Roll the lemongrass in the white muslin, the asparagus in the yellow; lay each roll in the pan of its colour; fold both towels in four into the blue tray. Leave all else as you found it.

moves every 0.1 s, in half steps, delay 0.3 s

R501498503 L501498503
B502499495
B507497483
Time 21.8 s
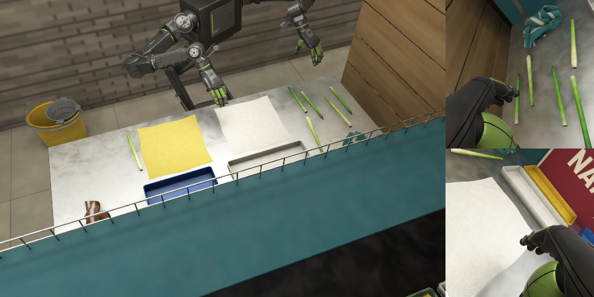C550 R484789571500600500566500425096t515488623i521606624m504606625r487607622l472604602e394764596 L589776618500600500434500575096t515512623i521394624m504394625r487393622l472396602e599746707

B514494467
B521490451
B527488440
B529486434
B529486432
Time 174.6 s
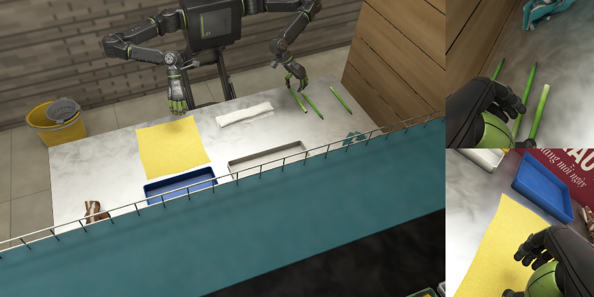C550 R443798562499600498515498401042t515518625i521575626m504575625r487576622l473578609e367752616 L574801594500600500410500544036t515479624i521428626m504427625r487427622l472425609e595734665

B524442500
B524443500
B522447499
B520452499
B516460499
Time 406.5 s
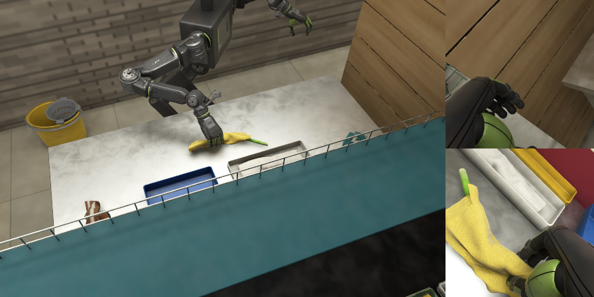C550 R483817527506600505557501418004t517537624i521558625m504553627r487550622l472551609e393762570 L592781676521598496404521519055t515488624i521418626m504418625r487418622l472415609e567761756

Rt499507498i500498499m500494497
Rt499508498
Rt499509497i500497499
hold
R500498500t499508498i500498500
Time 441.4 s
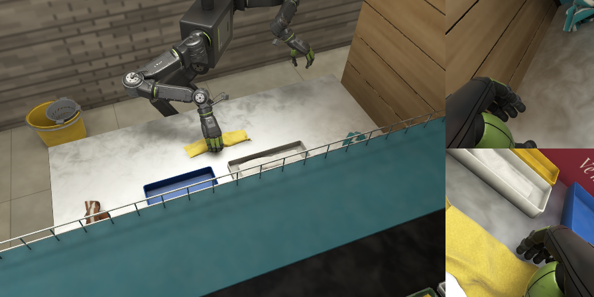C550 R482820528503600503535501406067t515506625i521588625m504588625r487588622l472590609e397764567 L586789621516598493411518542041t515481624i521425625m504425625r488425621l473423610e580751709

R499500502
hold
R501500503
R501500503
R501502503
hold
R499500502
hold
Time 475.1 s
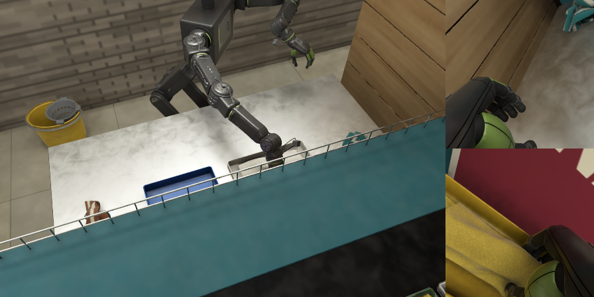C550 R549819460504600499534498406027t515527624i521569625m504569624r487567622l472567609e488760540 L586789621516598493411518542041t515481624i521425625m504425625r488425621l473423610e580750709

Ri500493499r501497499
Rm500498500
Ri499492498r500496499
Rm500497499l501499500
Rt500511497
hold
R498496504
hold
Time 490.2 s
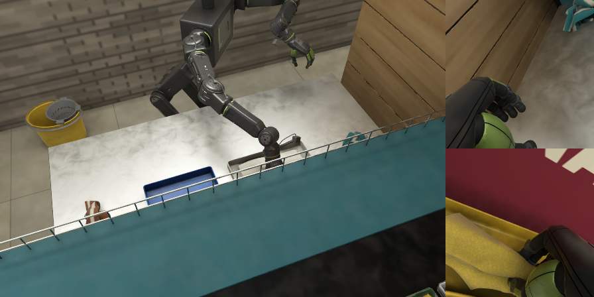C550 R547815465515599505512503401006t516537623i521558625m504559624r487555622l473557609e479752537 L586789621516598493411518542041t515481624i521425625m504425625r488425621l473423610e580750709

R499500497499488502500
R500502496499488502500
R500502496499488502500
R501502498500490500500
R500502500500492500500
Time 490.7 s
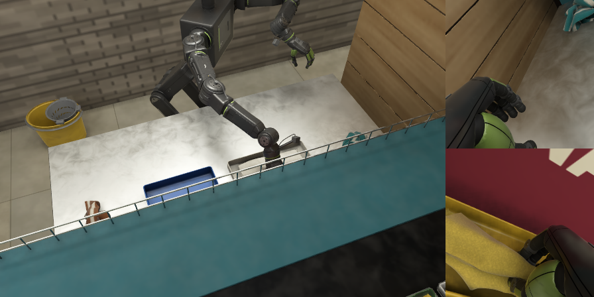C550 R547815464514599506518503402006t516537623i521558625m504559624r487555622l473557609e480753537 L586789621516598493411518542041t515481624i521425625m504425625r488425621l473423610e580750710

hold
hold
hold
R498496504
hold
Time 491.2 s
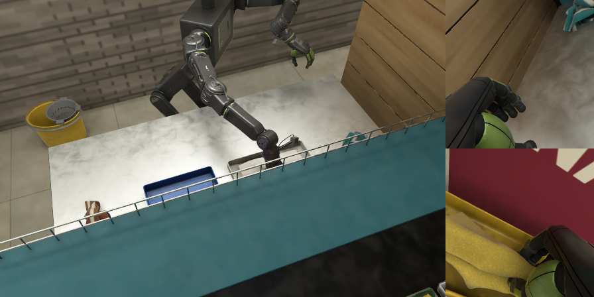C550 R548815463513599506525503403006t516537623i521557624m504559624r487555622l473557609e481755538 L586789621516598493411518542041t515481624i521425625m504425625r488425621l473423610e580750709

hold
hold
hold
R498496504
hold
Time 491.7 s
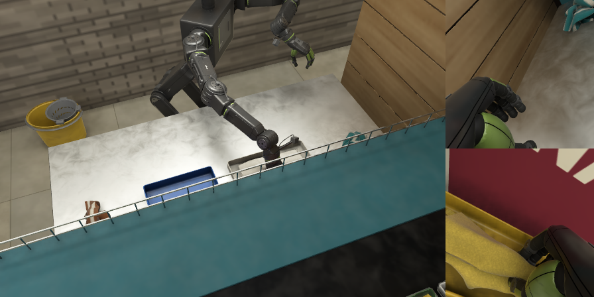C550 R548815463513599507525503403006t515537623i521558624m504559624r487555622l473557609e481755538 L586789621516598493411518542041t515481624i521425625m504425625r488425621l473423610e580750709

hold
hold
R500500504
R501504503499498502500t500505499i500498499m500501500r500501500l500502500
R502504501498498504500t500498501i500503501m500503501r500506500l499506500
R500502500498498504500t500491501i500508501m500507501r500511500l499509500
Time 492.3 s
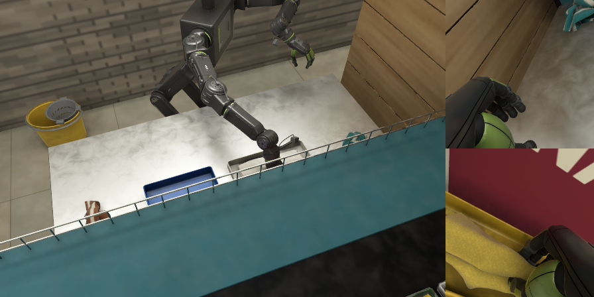C550 R548815463513599507525503403006t515537623i521558624m504559624r487555622l473557609e481755538 L586789621516598493411518542041t515481624i521425625m504425625r488425621l473423610e580750710

R500502500498498504500t500489501i500510501m500509501r500511500l500507500
R500502500498498504500t500492500r500506500l500506500
R500500500498498504500t500493500i500507500m500512502r500506500l500508500
R499498502497498501500i500504500m500509501r500505500l500507500
R499496502497498501500t500494500i500506500r500507500l500508500
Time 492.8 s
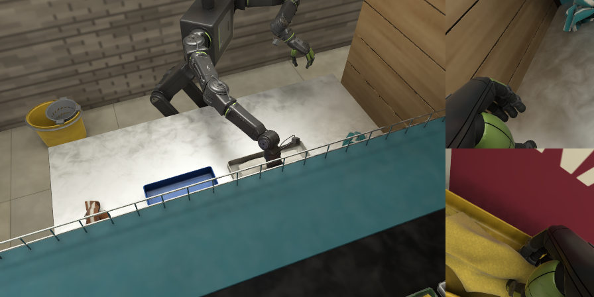C550 R548815462510599505527503404020t515529624i521565625m504563624r487565622l472565609e484755538 L586789621516598493411518542041t515481624i521425625m504425625r488425621l473423610e580750709

Rt500494500r500506500l500506500
R499496502497498501500t500493500i500506500m500503500r500506500l500506500
R501494503m500504500r501505500l500505500
R500486504496498500500t500496500i500504500
R497476505493498501500
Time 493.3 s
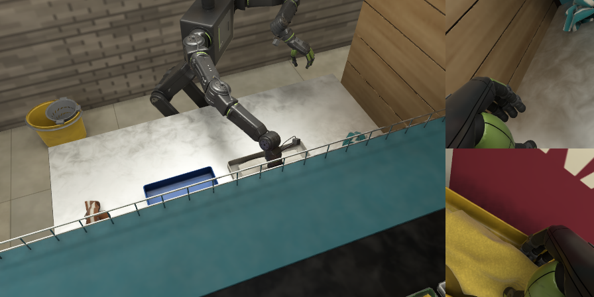C550 R548816461508600504528501404041t515519624i521575626m504575625r487576622l472577610e485756539 L586789621516598493411518542041t515481624i521425625m504425625r488425621l473423610e580750710

R497466505489498499500
R498460508488498498500
R498456512487496500500
R499454520487494500500
R502454535488492498500
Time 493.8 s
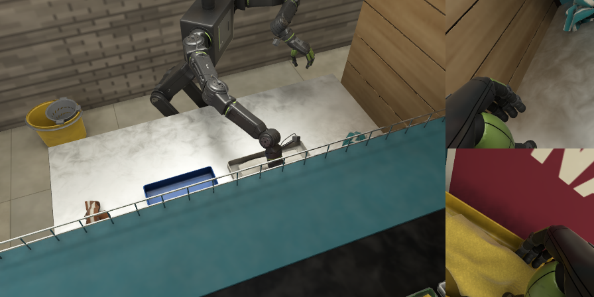C550 R549812461508600499530496405050t515514624i521579626m504579625r488579622l472582610e482753538 L586789621516598493411518542041t515481624i521425625m504425625r488425621l473423610e580750710

R503456551489490499500
R505462564491488500500
R507466569493488501500
R508468572494486499500
R506468571494486499500
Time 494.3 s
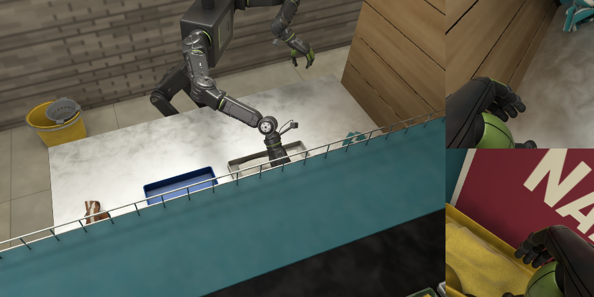C550 R549801467510599487536485408050t515514624i521579626m504579625r488580622l472582610e470746536 L586789621516598493411518542041t515481624i521425625m504425625r488425621l473423610e580750710

R505468573496486500500
R506468571496488500500
R506470566494488499500
R505474559496490500500e490490502
R505478547496492500500
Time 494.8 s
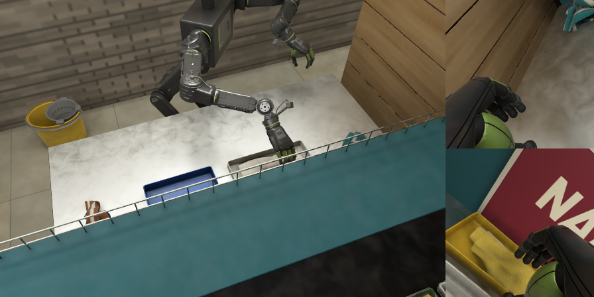C550 R551793485512598482546479414050t515514624i521579626m504579625r488580622l472582610e459745535 L586789621516598493411518542041t515481624i521425625m504425625r488425621l473423610e580750710

R504484536497494501500
R501490521500496500500
hold
hold
R499498502
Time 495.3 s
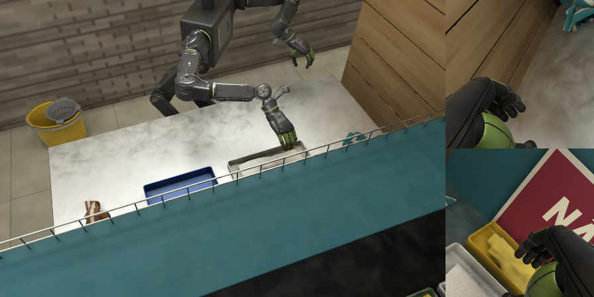C550 R553787499513597479553475419050t515514624i521579626m504579625r488580622l472582610e456744535 L586789621516598493411518542041t515481624i521425625m504425625r488425621l473423610e580750710

hold
hold
R496500491500502500500
R494504477502506501500t500499500m500501500r500501500l500501500
R493510465504510502500
R492512455504514502500t500499500i500501500m500501500r500502500l500502500
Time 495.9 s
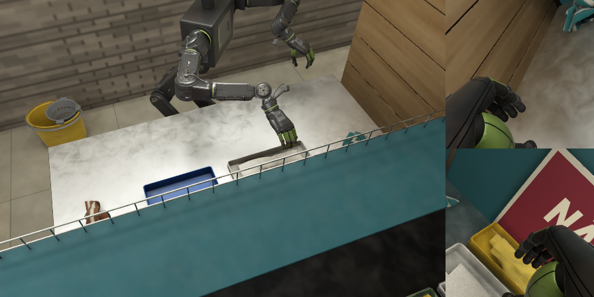C550 R553787500514597479554475419050t515514624i521579626m504579625r488580622l472582610e456744536 L586789621516598493411518542041t515481624i521425625m504425625r488425621l473423610e580750709

R489514447504516500500t500499500m500501500
R488514442506516501500t500498500i500502500m500502500
R489514440506516501500t500499500
R489516440506516501500t500499500r500501500l500501500
R488516437506518501500t500499500
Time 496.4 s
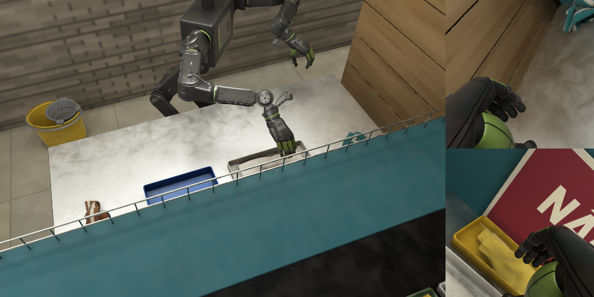C550 R551790489511598481546478414052t515513624i521580626m504580625r488581622l472584610e459744535 L586789621516598493411518542041t515481624i521425625m504425625r488425621l473423610e580750710

R489516440506516501500i500501500m500501500r500502500l500501500
R489520443506516501500t500499500
R490524445506516501500
R495530454506514501500
R498536465508510502500
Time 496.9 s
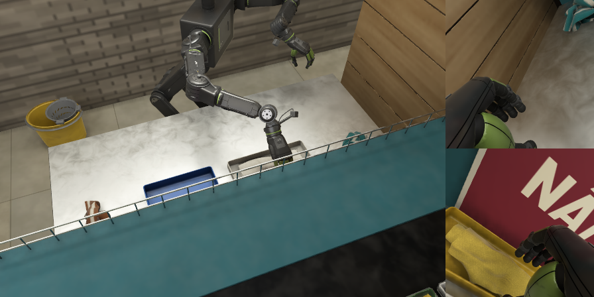C550 R548795472507599487532485406055t515512624i521582626m504582625r488583622l472585610e467745536 L586789621516598493411518542041t515481624i521425625m504425625r488425621l473423610e580750710

R499532477508508502500
R498524486506506501500
R498512495
hold
hold
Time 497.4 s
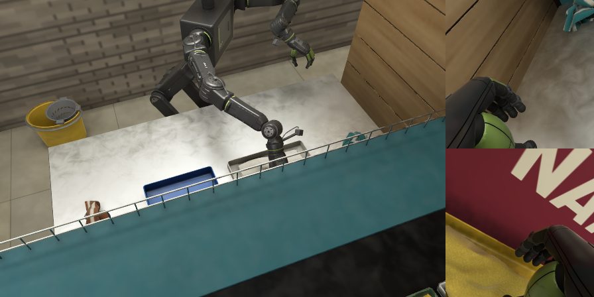C550 R547804460505600494522494403056t515511624i521582626m504583625r488584622l472585610e481749538 L586789621516598493411518542041t515481624i521425625m504425625r488425621l473423610e580750710

hold
hold
R499500502m500499500r500499500l500499500
R502506501t500501500r500497500l500498500
R504512502t500506500i499497500m500498500
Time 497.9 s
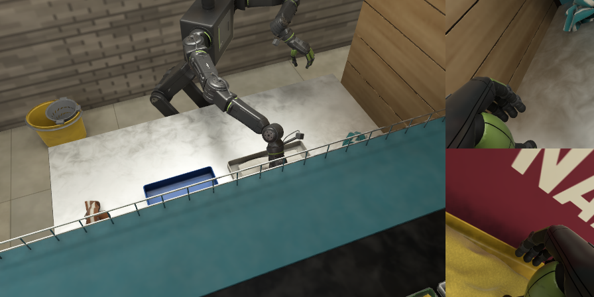C550 R547806459505600495521495402056t515511624i521582626m504583625r488584622l472585610e484751538 L586789621516598493411518542041t515481624i521425625m504425625r488425621l473423610e580750710

R504516502502500501500t500503500m500497500r500497500l500497500
R504518500t500504500i500498500m500498500
R504518502502502501500t500499500
R501516503t500499500i500499500m500499500
R498514504t500499500
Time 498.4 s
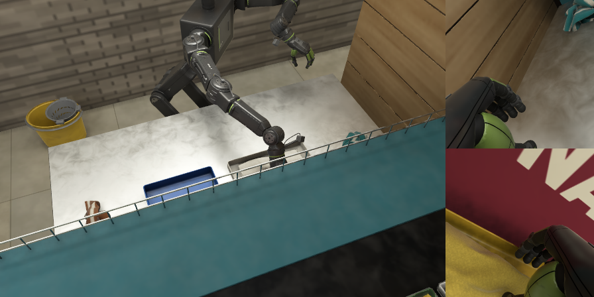C550 R548810459504600496521496402050t515515624i521580626m504580625r488580622l472582610e487753539 L586789621516598493411518542041t515481624i521425625m504425625r488425621l473423610e580750710

R497512505501500498500
R497512505503500499500
R497512505
R499510506
R497508505
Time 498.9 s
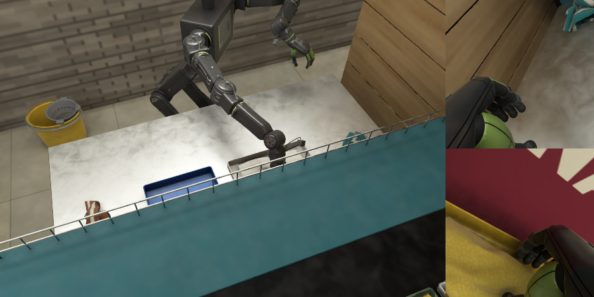C550 R549815458504600498520497402050t515514624i521579626m504579625r488580622l472581610e491757541 L586789621516598493411518542041t515481624i521425625m504425625r488425621l473423610e580750710

R497504505
hold
hold
hold
hold
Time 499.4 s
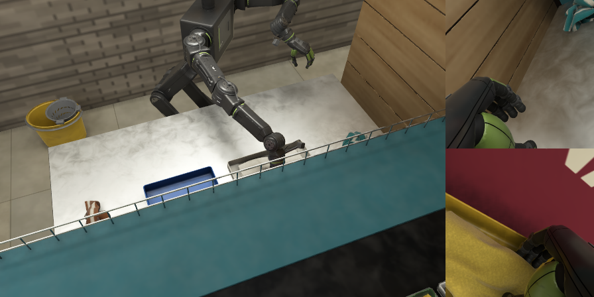C550 R549818458504600498520497402049t515514624i521579626m504578625r488580622l472581610e492759542 L586789621516598493411518542041t515481624i521425625m504425625r488425621l473423610e580750710

hold
R497496505m501501500
hold
Rm500501500
R497496505
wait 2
R497496505
R497498505
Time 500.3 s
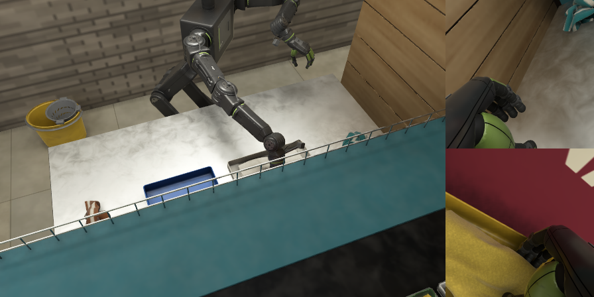C550 R549818459504600498520498402050t515514624i521579626m504579625r488580622l472581610e492759541 L586789621516598493411518542041t515481624i521425625m504425625r488425621l473423610e580750710

hold
R497500505
hold
R498500504
hold
Rt500501500
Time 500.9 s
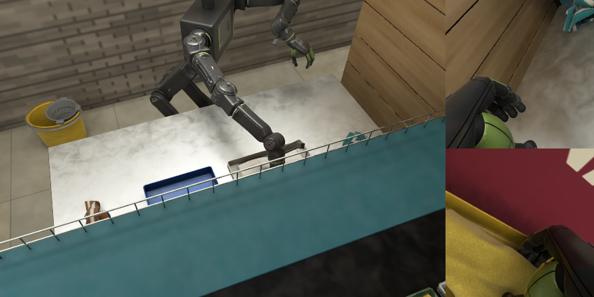C550 R549819459504600498520498402050t515515624i521579626m504579625r488580622l472581610e492759541 L586789621516598493411518542041t515481624i521425625m504425625r488425621l473423610e580750710

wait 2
Rt500502500i500499500m500499500r500494500l500494500
Rt500507500i500496500m500498500
Rt501511499i500494499m500497499
Rt501512498i500494499m500496499r500497500l500498500
Rt500501500i500499500m500499500r500496500l500497500
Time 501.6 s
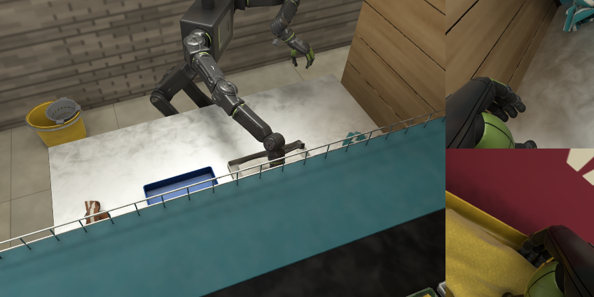C550 R549819459504600499520498402050t515514624i521579626m504579625r488578622l472579610e492760542 L586789621516598493411518542041t515481624i521425625m504425625r488425621l473423610e580750709

Rt499495501i500502501m500499501r500502500l500502500
Rt499499501i500498500m500496500r500499500l500499500
R497498505m500495500
Rt500502500m500499500r500495500l500495500
Rt500507499i500496500m500499500r500496500l500496500
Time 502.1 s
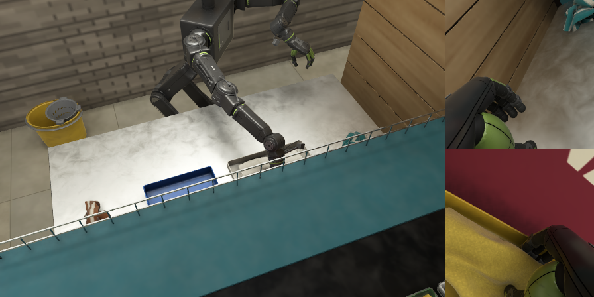C550 R549819459504600498520498402038t515522624i521574626m504575625r488573622l472575610e492760542 L586789621516598493411518542041t515481624i521425625m504425625r488425621l473423610e580750709

Rt501511498i500494499m500498499r500497500l500497500
Rr500497499l500498500
Rt501510498i500495499m500498500l500498500
Ri500495499
Rr500497500
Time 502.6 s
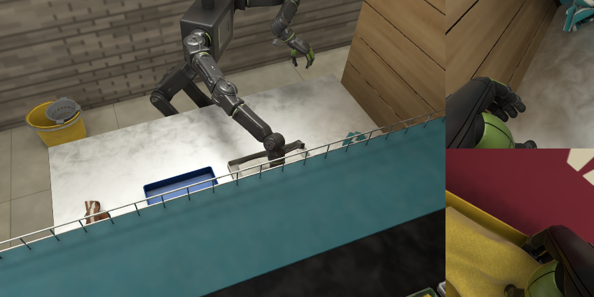C550 R549819459504600498520498402031t515525624i521570625m504571625r488570622l472570610e492759542 L586789621516598493411518542041t515481624i521425625m504425625r488425621l473423610e580750709

Rt500510498i500494499m500498499l500499500
hold
hold
Rm500498500
hold
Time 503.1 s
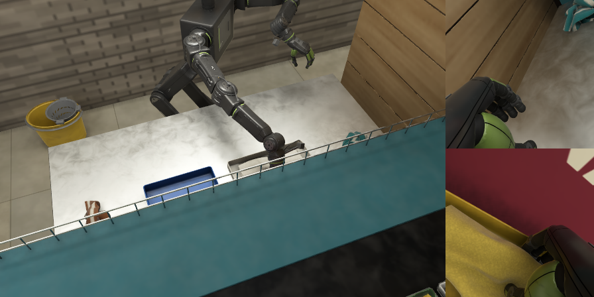C550 R549819459504600498520498402029t516526624i521569625m504570625r488568622l472568610e492759542 L586789621516598493411518542041t515481624i521425625m504425625r488425621l473423610e580750709

Rt500511498r500497499l500499500
Ri500494499
hold
Ri500493499r500497500
Rm500497500r500496500l500499500
R498496504t500512497m500497499
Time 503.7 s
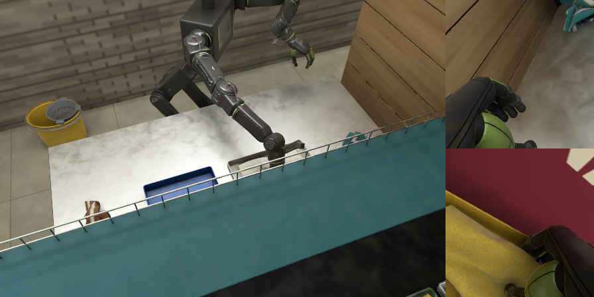C550 R549819459504600498520498402029t516526624i521569625m504570625r488568622l473567610e492759542 L586789621516598493411518542041t515481624i521425625m504425625r488425621l473423610e580750709

hold
R497492505
R497488505
R497484505t500511498
R497480505499498497500t500505499i500496499m500499500
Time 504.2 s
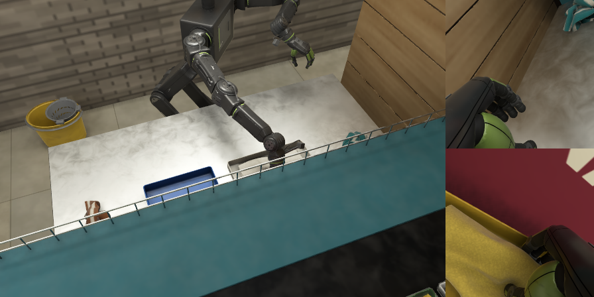C550 R549818459504600498520498402028t516526624i521569625m504569625r487567622l473566610e492759542 L586789621516598493411518542041t515481624i521425625m504425625r488425621l473423610e580750709

R497478505497496494500t500504499i500496499r500498499l500499500
R496476507497496489500t500504499i500496499m500499500r500498500l500498500
R494476508497496489500t500505499
R494474508497496489500t501505499i500497500m500498500r500499500
R496476507498498490500t501505499i500496499m500498500r500499500
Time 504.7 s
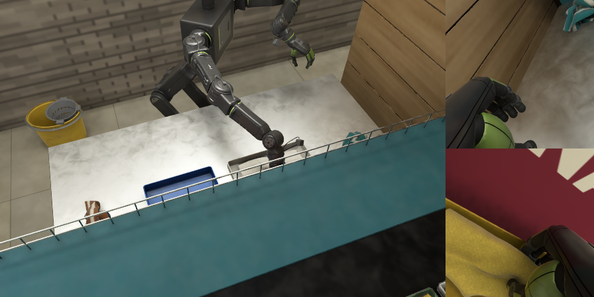C550 R549815459507600497521496402018t515533623i521564625m504567624r488563622l473566610e488756540 L586789621516598493411518542041t515481624i521425625m504425625r488425621l473423610e580750710

R498482508499498493500t501505499m500498500r500498500l500499500
R499488506t500505499i500496499m500498500l500498500
hold
R498494504t500505499i499496499r500498500
Ri499495499m500498500l500498500
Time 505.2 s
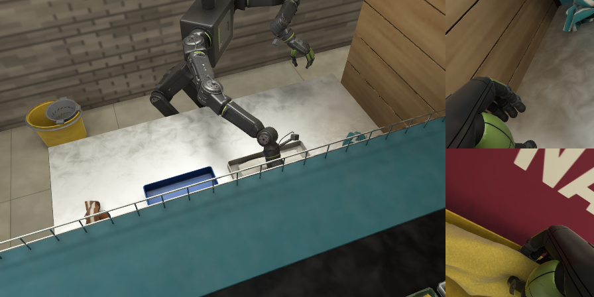C550 R548810460515599496524492403012t516536622i521562624m504565624r488561622l473564610e478753537 L586789621516598493411518542041t515481624i521425625m504425625r488425621l473423610e580750710

R498496504498500499500
Rt500505498i500494499r500498500
Rt500506498l500499500
hold
Rm500499500
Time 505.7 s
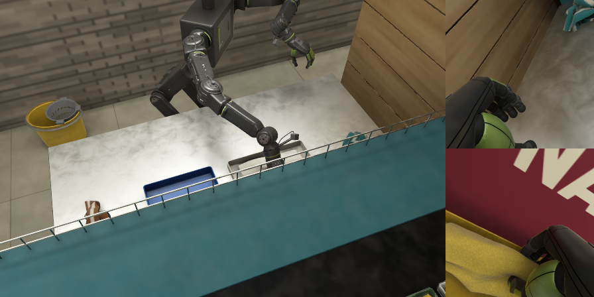C550 R548810460515599495524492403011t516537623i521562625m504562625r488559622l473561610e477753537 L586789621516598493411518542041t515481624i521425625m504425625r488425621l473423610e580750710

Ri500495499m500498500r500499499l500499500
hold
Rt501506499r500498500
Ri500495498l500499500
Rt501507498m500498499r500498500
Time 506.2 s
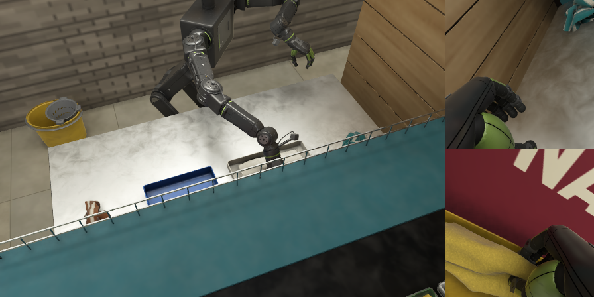C550 R548810460515599495524492403008t515538622i521560625m504561625r487558622l473560610e477753537 L586789621516598493411518542041t515481624i521425625m504425625r488425621l473423610e580750710

Ri500494498l500498500
hold
hold
hold
hold
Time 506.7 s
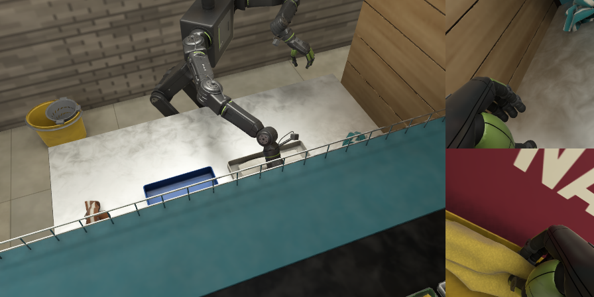C550 R548810460515599495524492403006t516539623i521559625m504560624r487557622l473558610e477753537 L586789621516598493411518542041t515481624i521425625m504425625r488425621l473423610e580750710

R496482507503498495500
R493466510505496491500
R489452512505496487500
R487446520508496484500
R483448536512496486500m500499500
R479458552514496490500
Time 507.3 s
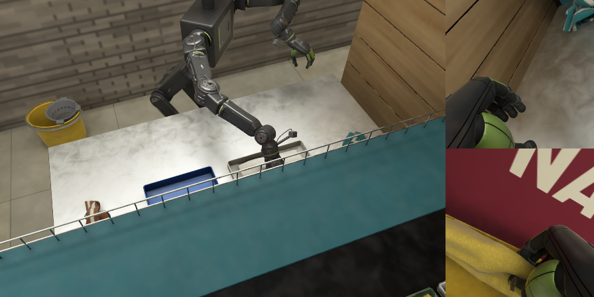C550 R548806461519598498525493403006t516539623i521559625m504560624r487557622l473557610e475752536 L586789621516598493411518542041t515481624i521425625m504425625r488425621l473423610e580750710

R476474564515498497500
R473488569515500501500
R475494570514500503500r500498500
R473494569516500504500
R472494571515498506500
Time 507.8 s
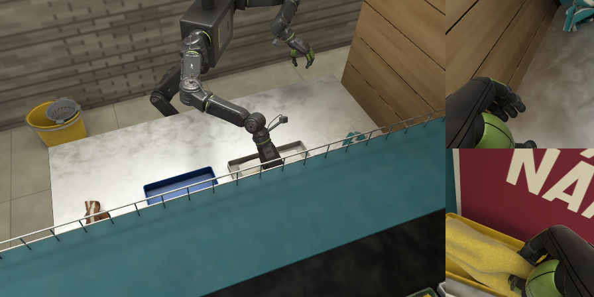C550 R543796473528596509527502404006t516539623i521559625m504560624r487557622l473557610e459749535 L586789621516598493411518542041t515481624i521425625m504425625r488425621l473423610e580750710

R475494570515498506500
R475494570516500504500
R473494569516500504500
R473496569516500504500
R475498570518500505500
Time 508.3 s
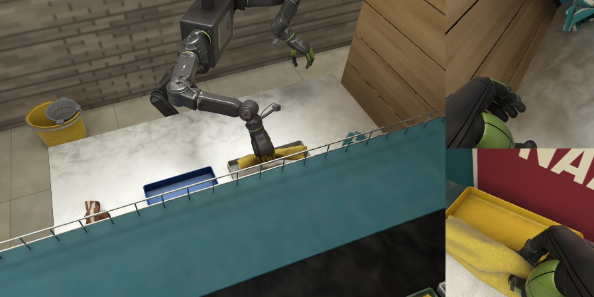C550 R536796492524594522527516405006t516539623i521559625m504560624r487556622l473557610e448750536 L586789621516598493411518542041t515481624i521425625m504425625r488425621l473423610e580750710

R473502569519500507500
R474506568520498508500
R475510566523498508500
R476512564525500508500
R476514560525500508500
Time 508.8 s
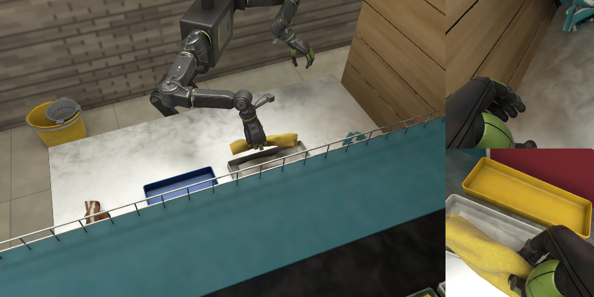C550 R529796510520591537525532408005t516539623i521559625m504560624r487556622l473557610e440752537 L586789621516598493411518542041t515481624i521425625m504425625r488425621l473423610e580750710

R477516558525500508500
R478518554525500508500
R479518552527500509500
R481518549525500508500
R484514544520498506500
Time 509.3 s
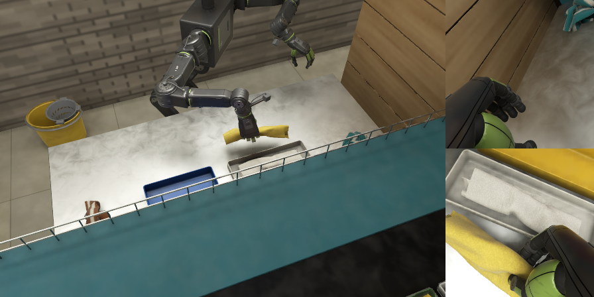C550 R522801529513580558522555419005t516539623i521559625m504560624r487556622l473557610e435754538 L586789621516598493411518542041t515481624i521425625m504425625r488425621l473423610e580750710

R486510536515498506500
R488506528512500504500
R492502516508500502500
hold
R499498502
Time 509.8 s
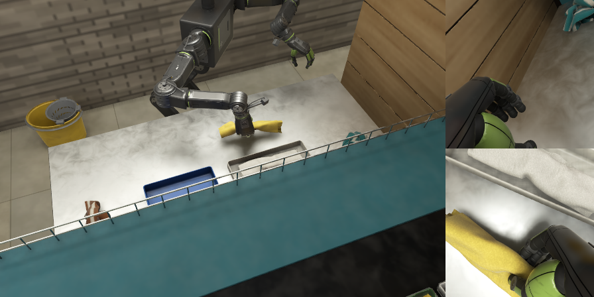C550 R518805539508570571519569430005t516540623i521559625m504560624r487556622l473557610e434755539 L586789621516598493411518542041t515481624i521425625m504425625r488425621l473423610e580750710

hold
hold
hold
R499498502
R500498500
